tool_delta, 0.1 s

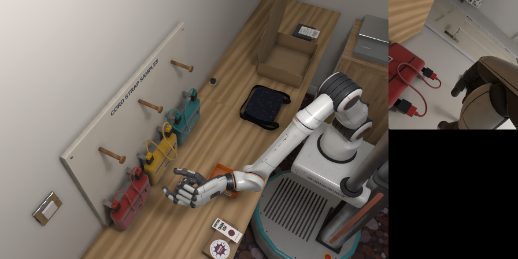R -83 1090 564, -88 0 47, -47 0 -88, 37, tips 21 26 177, 21 107 178, 9 62 105, -14 57 94, -30 56 84. Camera 1368, 0 81 59, 100 0 0

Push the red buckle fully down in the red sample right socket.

R501500501500500500501t500499500i500500500m500500500r500500499l500500500
